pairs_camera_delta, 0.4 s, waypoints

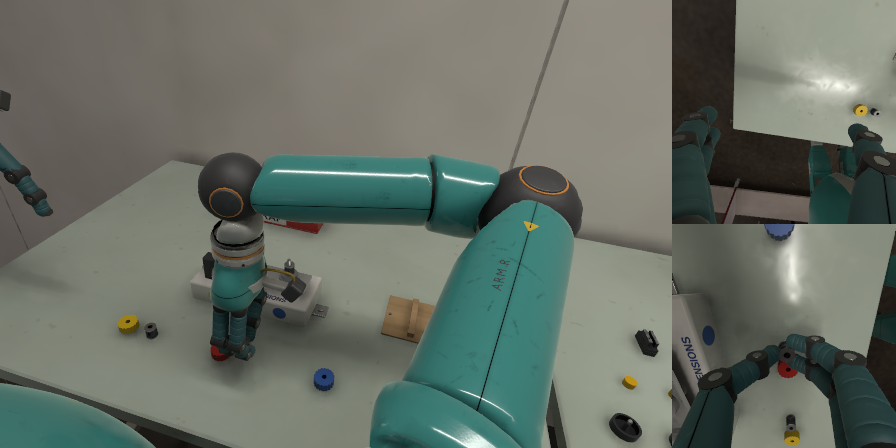R -124 158 545, -7 84 54, -27 51 -82, 5, tips 0 -12 145, 12 10 146, -12 10 147. L -474 -35 549, -6 84 55, 99 14 -9, 126, tips 0 75 145, 12 -74 147, -12 -74 147. Base. Camera 482, 6 -83 -55

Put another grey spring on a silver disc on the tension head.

R: position x=+4 y=-85 z=-19 rotation rx=-0.1 ry=+0.0 rz=+0.0 grip=-5 thumb thumb_x=+0 thumb_y=+6 thumb_z=-2 index index_x=+0 index_y=-6 index_z=-2 middle middle_x=+0 middle_y=-7 middle_z=-2 | L: position x=+0 y=+0 z=+0
